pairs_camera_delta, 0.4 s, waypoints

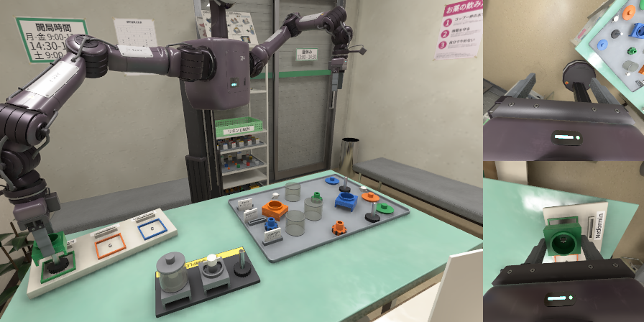R -459 192 551, 5 94 35, -60 -25 76, 67. L 436 -334 1054, 5 94 35, -53 32 -79, 110. Base. Camera 452, -5 -94 -35

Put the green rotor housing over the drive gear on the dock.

R: position x=+1 y=+8 z=+3 rotation rx=+0.1 ry=+0.3 rz=+0.1 grip=-9 | L: position x=+0 y=+0 z=+0 rotation rx=-0.1 ry=+0.0 rz=+0.0 | base forward=+0 left=+0 turn_left=+0.0
